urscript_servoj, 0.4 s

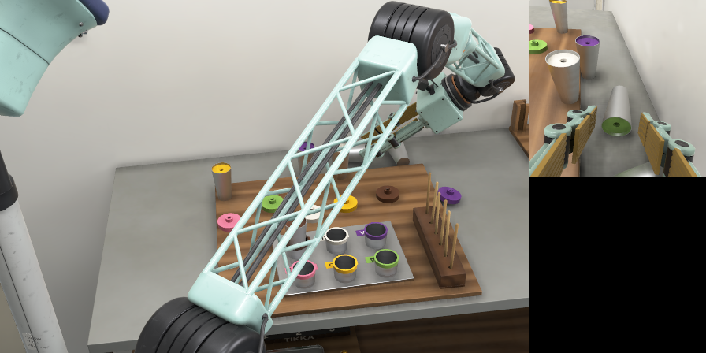R joints 21 64 62 45 86 46, 946 -102 50, -7 79 -61, 100 9 0, 64. Torso joints 49. Base. Camera -603 -329 1047, 78 26 -57, 27 -96 -7
servoj([0.3730, 1.1205, 1.0848, 0.7899, 1.4932, 0.8045])
rq_move(162)
set_torso([0.049])
set_base([0.000, 0.000, 0.0000])

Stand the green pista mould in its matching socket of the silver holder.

servoj([0.3489, 1.1218, 1.1273, 0.7994, 1.4472, 0.7920])
rq_move(202)
set_base([0.000, 0.000, -0.0002])
